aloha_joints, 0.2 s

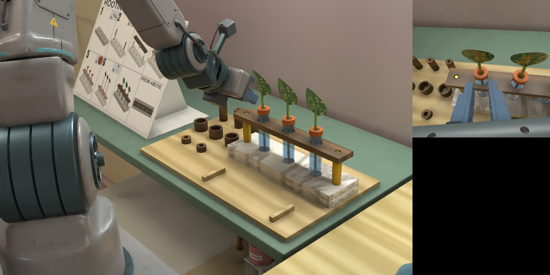R joints -58 33 -36 131 2 -28 23, 563 204 186, 77 14 -62, 18 -98 0, 18. Torso joints 569. Camera -136 -553 624, 55 70 -45, 77 -64 -7
[-1.017, 0.579, -0.622, 2.287, 0.042, -0.489, 0.399, 0.16, 0.569]

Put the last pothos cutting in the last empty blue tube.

[-1.107, 0.506, -0.685, 2.366, 0.077, -0.481, 0.364, 0.16, 0.568]
